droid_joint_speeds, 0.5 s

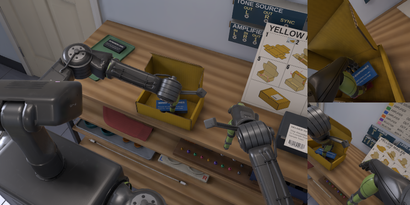R joints 81 88 -66 127 85 -55 32, 424 -292 925, 13 22 -97, 96 22 18, 96, tips 15 -12 123, 21 106 124, 4 106 125, -13 107 122, -28 103 103. L joints 98 -2 -103 83 66 -93 110, 510 -53 813, -3 4 -100, -90 -43 0, 48, tips 16 -15 124, 21 -79 126, 4 -79 125, -13 -78 122, -27 -76 109. Torso joints 269. Base. Camera -146 -391 1704, 55 35 -76, 48 -88 -6

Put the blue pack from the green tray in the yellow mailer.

[0.00, 0.00, 0.00, 0.00, 0.00, 0.00, 0.00, 0.00, 0.000, 0.000, 0.000, 0.000, 0.000, 0.000, 0.000, 0.000, 0.000, 0.000, 0.000, 0.000, 0.000, 0.000, 0.000, -0.05, 0.00, 0.03, -0.01, -0.05, -0.03, -0.01, 0.32, -0.003, 0.085, 0.016, 0.000, -0.052, 0.006, 0.000, -0.040, 0.004, 0.000, -0.030, 0.002, 0.000, -0.023, 0.000, 0.000, 0.000, 0.000, 0.000]
